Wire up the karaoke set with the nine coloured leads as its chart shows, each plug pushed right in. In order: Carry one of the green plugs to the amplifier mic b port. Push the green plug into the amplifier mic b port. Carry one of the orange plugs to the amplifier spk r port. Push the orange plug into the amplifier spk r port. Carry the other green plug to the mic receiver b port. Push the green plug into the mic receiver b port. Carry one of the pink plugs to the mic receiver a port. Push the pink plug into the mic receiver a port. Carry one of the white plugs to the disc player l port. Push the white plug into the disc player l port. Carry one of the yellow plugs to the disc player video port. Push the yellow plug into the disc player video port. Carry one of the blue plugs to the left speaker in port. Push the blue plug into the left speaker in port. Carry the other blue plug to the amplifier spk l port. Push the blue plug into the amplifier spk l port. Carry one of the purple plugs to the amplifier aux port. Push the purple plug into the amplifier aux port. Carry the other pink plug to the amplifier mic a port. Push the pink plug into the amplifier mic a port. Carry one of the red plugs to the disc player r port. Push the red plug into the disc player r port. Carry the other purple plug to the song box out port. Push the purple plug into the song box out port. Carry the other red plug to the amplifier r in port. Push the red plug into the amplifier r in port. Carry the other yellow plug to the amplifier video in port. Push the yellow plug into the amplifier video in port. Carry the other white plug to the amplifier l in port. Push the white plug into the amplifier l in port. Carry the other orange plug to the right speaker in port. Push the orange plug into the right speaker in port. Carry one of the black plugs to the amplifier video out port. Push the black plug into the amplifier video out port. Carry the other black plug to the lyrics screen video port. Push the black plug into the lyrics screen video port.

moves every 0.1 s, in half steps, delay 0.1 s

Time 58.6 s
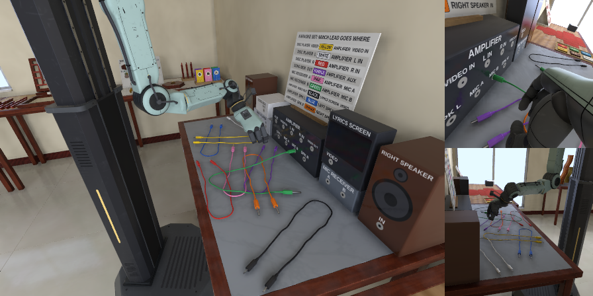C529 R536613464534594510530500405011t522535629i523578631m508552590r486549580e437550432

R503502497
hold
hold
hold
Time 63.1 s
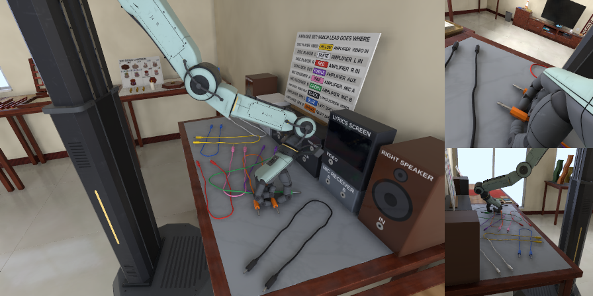C529 R533629383507596471403500478010t522536628i523577630m508552590r486549580e483537423

R500506500500500500500
R498508501t500503501i501496501
Ri500496501
Ri500496501
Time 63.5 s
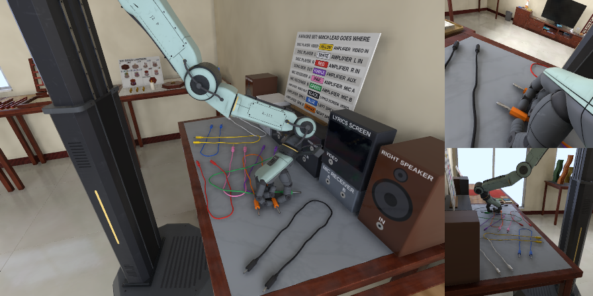C529 R534629383507596471403500478006t523538628i524573630m508552590r486549580e483537423

Rt499502500i500495500
Rt500501499i500497498m500500499r500500499
Rt501509496i502491495m500500497r500500497
Rt501516492i503485491m500499496r500500496
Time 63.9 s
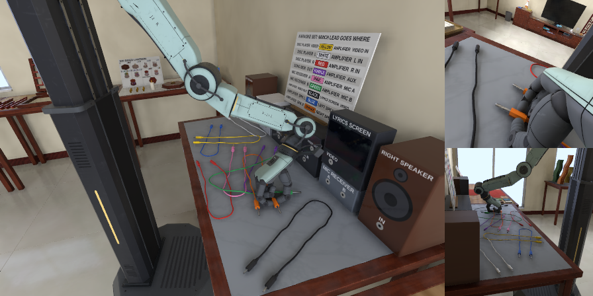C529 R533629383507595471403500478003t523539628i524569630m508552590r486549580e483537423

R498504501t502518492i503484491m500500496
Rt502519492i503484491m500500496r500500497
R498506501m500500496r500500497
Ri502484491m500500496r500500497
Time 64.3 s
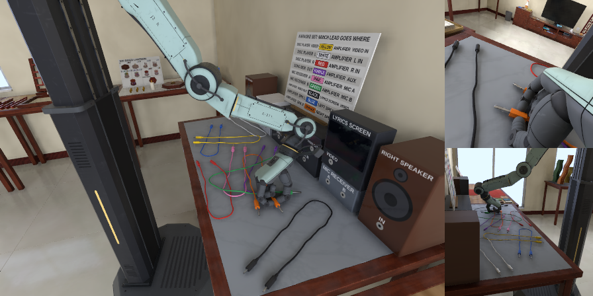C529 R534629383507596471403500478000t523541626i526568629m508552585r486549576e483537423

Rm500500496r500501497
Ri503483491m500500496r500501497
hold
Rm500501497r500501497
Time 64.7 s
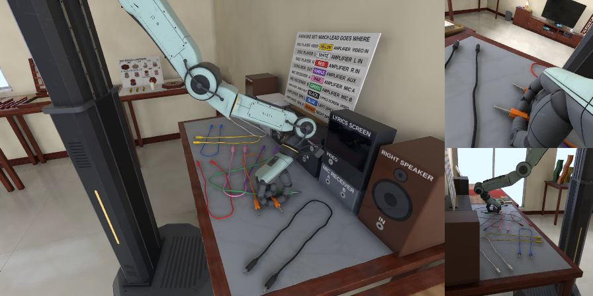C529 R534629383507596471403500478000t522541627i525568629m508552579r486550572e483537423

hold
R500498500
R496484501m500501499r500501498
R495468504501496502500t503516493i503485492
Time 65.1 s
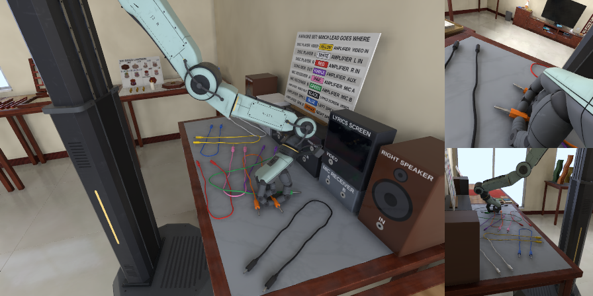C529 R534629383507596471403500478000t522541627i525568629m508553577r486550569e483537423

R500450511500488500500t503513494i502487493m500501499
R503440520500478500500t503515493i503486492
R507446533498464501500t504517492i504484490
R513456544498452501500t504518491i504483489
